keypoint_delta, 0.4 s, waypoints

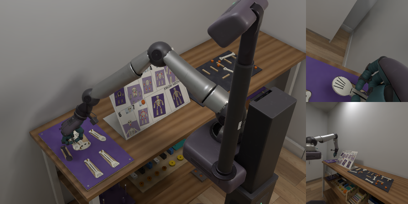R -344 1284 1174, 2 100 0, -89 2 -45, 3, tips 18 33 107, 18 57 108, 7 45 62, -10 43 56, -22 42 51. Base. Camera 1364, 0 66 75, 100 0 0

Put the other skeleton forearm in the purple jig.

R460543495493501498502500500t500506497i501494497m500499501r500500500l501499501 B500499500
